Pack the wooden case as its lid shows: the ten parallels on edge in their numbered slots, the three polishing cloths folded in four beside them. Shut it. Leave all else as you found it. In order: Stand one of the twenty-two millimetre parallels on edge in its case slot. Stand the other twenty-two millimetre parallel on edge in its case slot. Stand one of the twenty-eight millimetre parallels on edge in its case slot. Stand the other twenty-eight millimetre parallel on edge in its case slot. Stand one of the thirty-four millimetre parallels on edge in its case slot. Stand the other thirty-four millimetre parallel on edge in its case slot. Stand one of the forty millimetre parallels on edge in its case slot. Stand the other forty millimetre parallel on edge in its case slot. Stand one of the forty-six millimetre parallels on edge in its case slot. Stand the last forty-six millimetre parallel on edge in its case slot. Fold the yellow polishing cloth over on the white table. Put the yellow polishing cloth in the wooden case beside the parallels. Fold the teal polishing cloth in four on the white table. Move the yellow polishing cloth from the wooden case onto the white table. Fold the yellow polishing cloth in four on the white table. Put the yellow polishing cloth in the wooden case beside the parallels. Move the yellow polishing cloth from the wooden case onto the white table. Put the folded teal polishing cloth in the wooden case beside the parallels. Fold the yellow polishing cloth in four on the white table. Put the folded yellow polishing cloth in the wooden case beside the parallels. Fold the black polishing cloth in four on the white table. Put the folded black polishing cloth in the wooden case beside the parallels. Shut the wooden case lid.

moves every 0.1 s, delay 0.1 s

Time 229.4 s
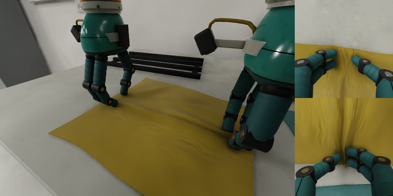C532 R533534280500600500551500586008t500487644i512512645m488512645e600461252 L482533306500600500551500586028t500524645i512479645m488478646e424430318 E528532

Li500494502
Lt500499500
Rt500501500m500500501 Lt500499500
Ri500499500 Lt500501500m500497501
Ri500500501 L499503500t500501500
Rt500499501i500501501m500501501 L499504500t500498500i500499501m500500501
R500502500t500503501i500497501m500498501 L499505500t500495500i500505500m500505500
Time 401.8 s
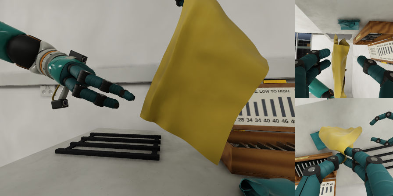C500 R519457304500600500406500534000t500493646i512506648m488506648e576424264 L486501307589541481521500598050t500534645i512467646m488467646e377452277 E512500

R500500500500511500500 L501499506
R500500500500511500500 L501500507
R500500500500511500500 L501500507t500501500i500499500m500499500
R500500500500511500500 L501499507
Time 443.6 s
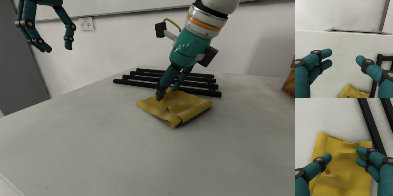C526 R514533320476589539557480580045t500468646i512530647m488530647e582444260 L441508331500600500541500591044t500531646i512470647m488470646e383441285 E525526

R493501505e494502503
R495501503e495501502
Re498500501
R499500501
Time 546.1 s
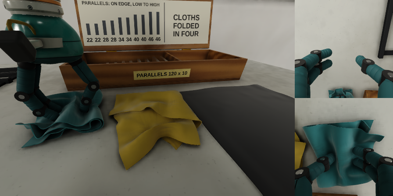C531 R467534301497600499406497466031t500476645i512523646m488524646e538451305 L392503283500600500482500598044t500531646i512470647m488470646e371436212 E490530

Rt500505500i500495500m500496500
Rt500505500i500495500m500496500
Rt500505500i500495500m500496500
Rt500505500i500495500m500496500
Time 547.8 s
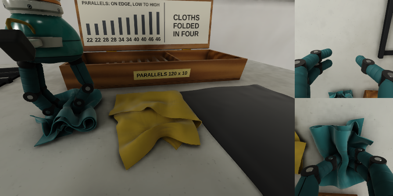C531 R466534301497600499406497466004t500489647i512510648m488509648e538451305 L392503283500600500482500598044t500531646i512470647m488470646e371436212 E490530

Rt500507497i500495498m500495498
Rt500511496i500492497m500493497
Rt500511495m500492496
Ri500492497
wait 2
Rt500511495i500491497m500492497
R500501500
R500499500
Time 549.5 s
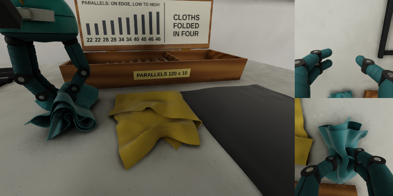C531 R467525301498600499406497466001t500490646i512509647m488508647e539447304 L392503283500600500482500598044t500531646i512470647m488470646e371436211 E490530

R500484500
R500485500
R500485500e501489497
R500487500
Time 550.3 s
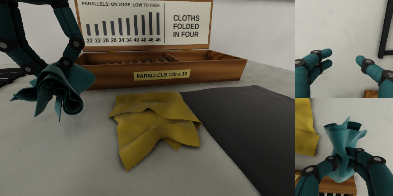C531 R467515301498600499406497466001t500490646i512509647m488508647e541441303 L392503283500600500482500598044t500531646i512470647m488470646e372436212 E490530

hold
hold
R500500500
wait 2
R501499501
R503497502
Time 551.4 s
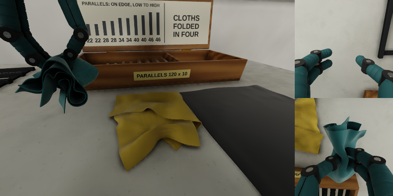C531 R469511302498600499406497467001t500490646i512509647m488508647e544439303 L392503283500600500482500598044t500531646i512470647m488470646e372436211 E490530

R517480510
R518481511500502500500
R520485514e520490499
R522489517500501500500
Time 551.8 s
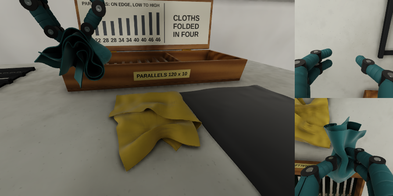C531 R477503307497600499405497470001t500490646i512509647m488508647e552435304 L392503283500600500482500598044t500531646i512470647m488470646e372436211 E490530

R524494520500502499500
R526498523500502499500
R527499524500502500500
R527499524
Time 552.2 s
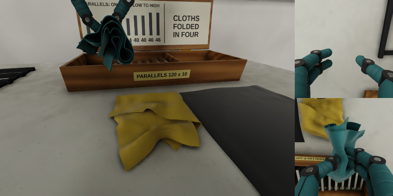C530 R480496313498600499404498473001t500490646i512509647m488508647e554431300 L384500281500600500484500599044t500531646i512470647m488470646e362433211 E490530

R526499524500501500500e522501499
R526499524500502499500e520500498
R526499524e520502498
R526499524501501500500e518502498
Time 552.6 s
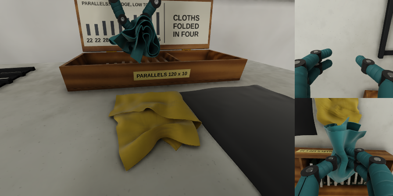C531 R499499326498600499403497474001t500490646i512509647m488508647e571435304 L392503283500600500482500598044t500531646i512470647m488470646e371436212 E490530

R527500524501502500500e518503498
R527499524500502500500e516504498
R526500523e512504499
R526498524501501500500e513503498
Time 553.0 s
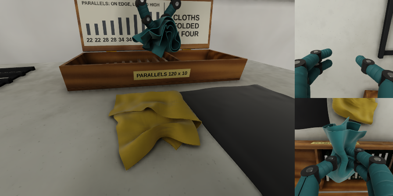C531 R511499336498600499403497477001t500490646i512509647m488508647e579436303 L392503283500600500482500598044t500531646i512470647m488470646e371436212 E490530

R526502523500502500500e511505499
R525499522500502500500e510503498
R524500521e508502498
R525503520500501500500
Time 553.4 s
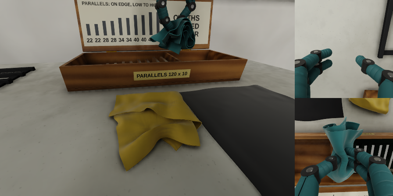C531 R523498346497600499402497479001t500490646i512509647m488508647e584438302 L392503283500600500482500598044t500531646i512470647m488470646e372436211 E490530

R524502520501501500500
R524502520501501500500
R524502519
R524502520500501500500
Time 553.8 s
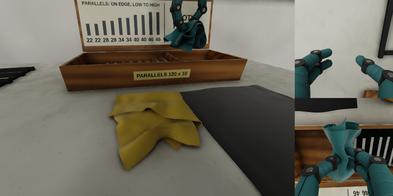C531 R534499355497600500402497480001t500490646i512509647m488508647e587440302 L392503283500600500482500598044t500531646i512470647m488470646e371436211 E490530

R523502520
R522504519500501499500
R519506516
R515508512501501500500e500504502
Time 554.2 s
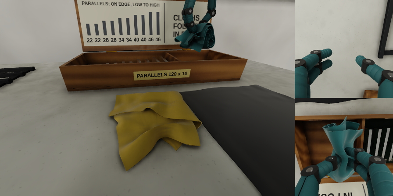C531 R544501363498600499402497481001t500490646i512509647m488508647e588443303 L392503283500600500482500598044t500531646i512470647m488470646e371436211 E490530

R509512507e501503501
R504515504
R501517501
R500517500
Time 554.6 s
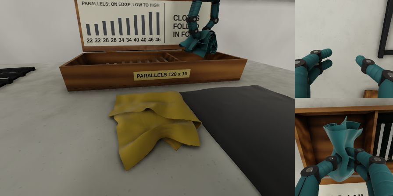C531 R549506367498600500402498482001t500490646i512509647m488508647e588445303 L392503283500600500482500598044t500531646i512470647m488470646e371436211 E490530

R500515500
R500512500
R500508500
R500504500
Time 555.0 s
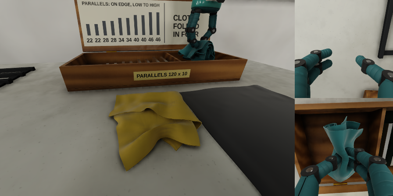C531 R549512367498600500402498482001t500490646i512509647m488508647e589448304 L392503283500600500482500598044t500531646i512470647m488470646e371436211 E490530

hold
hold
hold
E489498
E467492
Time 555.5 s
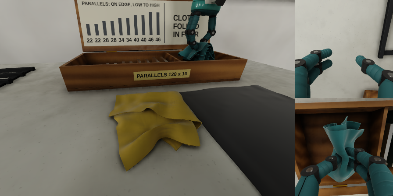C531 R549513367498600500402498482001t500490646i512509647m488508647e589449304 L392503283500600500482500598044t500531646i512470647m488470646e371436211 E490530

E446486
E441484
R500500500499500500500 E457488
hold
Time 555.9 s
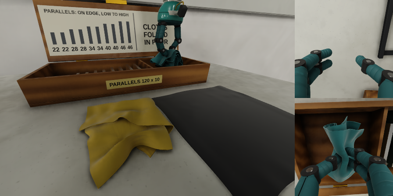C528 R520516375498600499407498464001t500490646i512509647m488508647e571452320 L381506263500600500464500593044t500531646i512470647m488470646e374439189 E478527

hold
hold
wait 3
R500501500
R499502501
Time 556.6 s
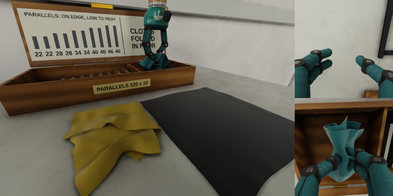C526 R508513373498600499409497458001t500490646i512509647m488508647e562449322 L377503252500600500458500591044t500531646i512470647m488470646e376436178 E475526

R499505501
R499507501
R499509501
R500511502
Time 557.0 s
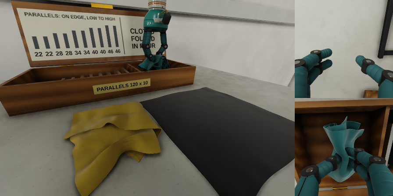C526 R508515374498600498409498458001t500490646i512509647m488508647e562450323 L377503252500600500458500591044t500531646i512470647m488470646e376436178 E475526

R503510503
R506508503
R508506504
R508506504
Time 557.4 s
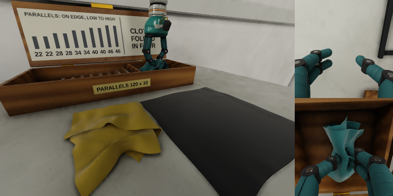C526 R509520375498600499409498458001t500490646i512509647m488508647e562453323 L377503252500600500458500591044t500531646i512470647m488470646e376436178 E475526

R508506504
R508505504
R508505504e504499499
R508505504
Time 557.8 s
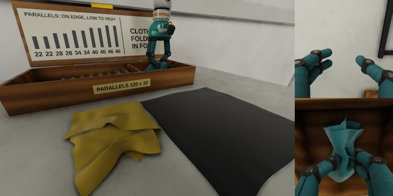C526 R512522376498600499409498458001t500490646i512509647m488508647e564454323 L377503252500600500458500591044t500531646i512470647m488470646e376436178 E475526

R509505504
R509505504
R507504504
R505503503
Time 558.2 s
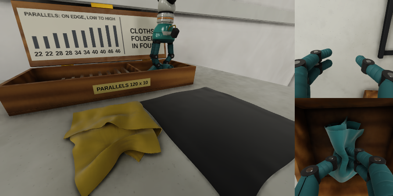C526 R516524378498600499409498458001t500490646i512509647m488508647e565454323 L377503252500600500458500591044t500531646i512470647m488470646e376436178 E475526

R503502501
R502501501
hold
hold
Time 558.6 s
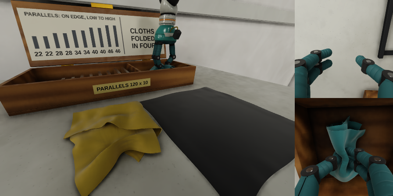C526 R518525379498600499409498458001t500490646i512509647m488508647e566455323 L377503252500600500458500591044t500531646i512470647m488470646e376436178 E475526

hold
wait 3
R499501499
R498501499
R497501498
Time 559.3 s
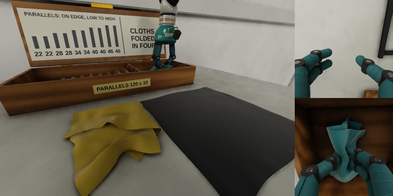C526 R518525379498600499410498457001t500490646i512509647m488508647e566455323 L377503252500600500458500591044t500531646i512470647m488470646e376436178 E475526

R495502497
R493502497
R493503497
R494503497
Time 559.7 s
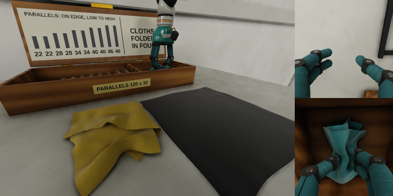C526 R515526378498600499410498457001t500490646i512509647m488508647e565455323 L377503252500600500458500591044t500531646i512470647m488470646e376436178 E475526

R494504497
R494504497
R495505497
R495505498
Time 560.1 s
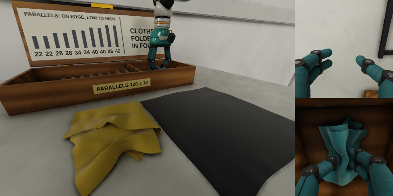C526 R513528377498600499409498458001t500490646i512509647m488508647e563456323 L377503252500600500458500591044t500531646i512470647m488470646e376436178 E475526

R495504498
R496503498
R498502499
hold
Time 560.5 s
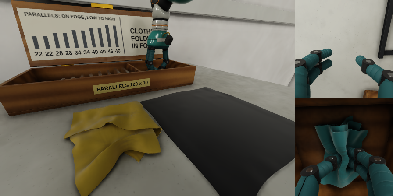C526 R511529376498600499410498457001t500490646i512509647m488508647e562457323 L377503252500600500458500591044t500531646i512470647m488470646e376436178 E475526

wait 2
R501502500
R502502501
R504503502
R505503503
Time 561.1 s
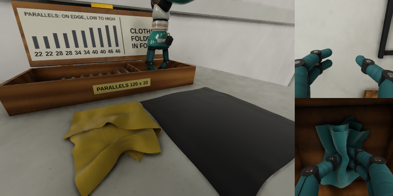C526 R511530376498600499410498457001t500490646i512509647m488508647e562457324 L377503252500600500458500591044t500531646i512470647m488470646e376436178 E475526

R506503503
R505503502
R503504502
R501503501
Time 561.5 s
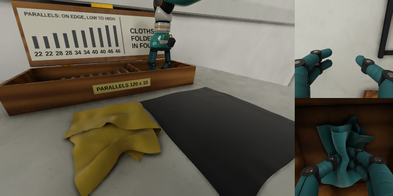C526 R513531377498600499410498458001t500490646i512509647m488508647e564458323 L377503252500600500458500591044t500531646i512470647m488470646e376436178 E475526

R501503500
R501503500
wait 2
R500503500500500500500
hold
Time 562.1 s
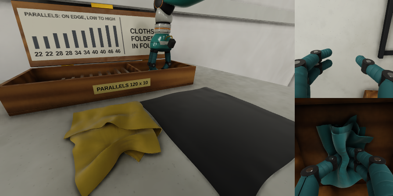C526 R513532377498600499410497457001t500490646i512509647m488508647e564459324 L377503252500600500458500591044t500531646i512470647m488470646e376436178 E475526

hold
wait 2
Rt500505497i500497498m500497498
Rt500491499i500510499m500510499
Rt500479500i500520500m500521500
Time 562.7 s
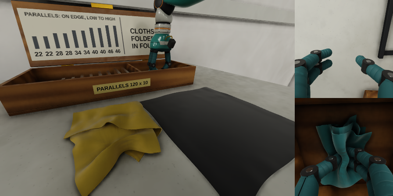C526 R513532377498600499410497457002t500490646i512509647m488509647e564459324 L377503252500600500458500591044t500531646i512470647m488470646e376436178 E475526

Rt500477500i500522500m500523500
Rt500478500i500520500m500521500
R501501500t500483500i500510500m500515499
Rt500488500i500503500m500511499
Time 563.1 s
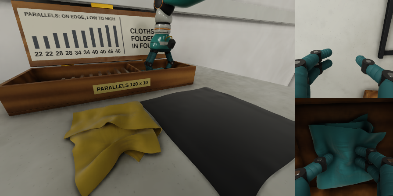C526 R513532377498600499410497457045t500469645i512531647m488531647e564459324 L377503252500600500458500591044t500531646i512470647m488470646e376436178 E475526

Rm500506499
Rt500508499i500493499m500493499
Rt500523496i500485497m500480498
Rt500534489i500477493m500472494
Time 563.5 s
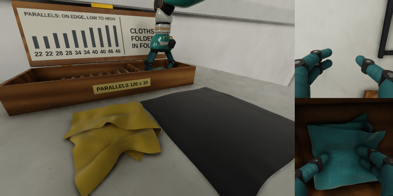C526 R514532377498600499410498457050t500465644i512530646m488535645e564459324 L377503252500600500458500591044t500531646i512470647m488470646e376436178 E475526

Rt500530489i500479493m500475494
Rt500516495i500486496m500484496
Rt500503501i500496500m500495500
Rt500486507i500511504m500511504
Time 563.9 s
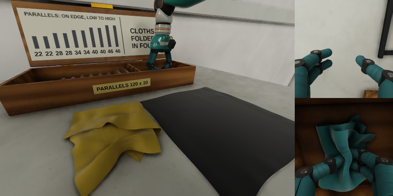C526 R514532377498600499410497457000t500494637i512511641m488511641e564459324 L377503252500600500458500591044t500531646i512470647m488470646e376436178 E475526

Rt500470508i500525505m500526505
Rt500465507i500530504m500530504
hold
Rt500484500m500514500
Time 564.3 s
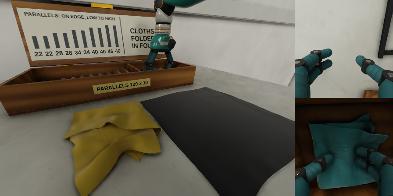C526 R514532377498600499410497457051t500466645i512534647m488534646e564459323 L377503252500600500458500591044t500531646i512470647m488470646e376436178 E475526

Rt500490500i500507500m500508500
Rt500493500i500503500m500503500
Rt500495500i500501500m500499500
Rt500499500i500499500m500499500
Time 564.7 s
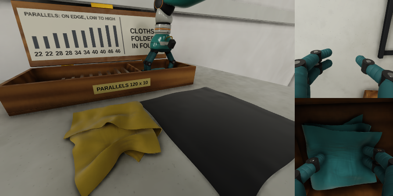C526 R514532377498600499410498457072t500454645i512543647m488543646e564459324 L377503252500600500458500591044t500531646i512470647m488470646e376436178 E475526

R500499500t500508500i500494500m500494500
R500496500t500516498i500489499m500490499
R500491500t500521497i500485498m500486498
R500487500t500515498m500489499e500490499
R500484500t500490502i500509501m500508501
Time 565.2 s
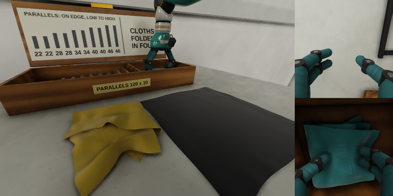C526 R514530377498600499410498457049t500467644i512533646m488534646e564458323 L377503252500600500458500591044t500531646i512470647m488470646e376436178 E475526

R500481500t500484502
R500479500i500512501
R500477500
R500478500
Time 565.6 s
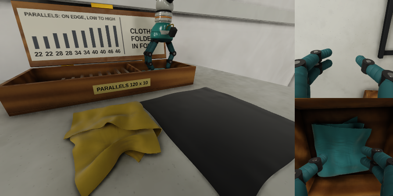C526 R514522377498600499410497458064t500459645i512540647m488540647e564453323 L377503252500600500458500591044t500531646i512470647m488470646e376436178 E475526

R500482500
R500488500
R500495500
hold
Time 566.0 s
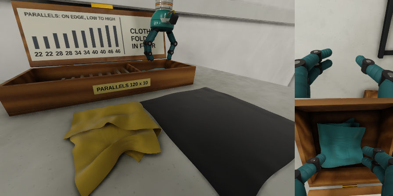C526 R514514377498600499409497458068t500457645i512542646m488542647e565450322 L377503252500600500458500591044t500531646i512470647m488470646e376436178 E475526

hold
E502502
R500500500 E514519
E535546
E555571
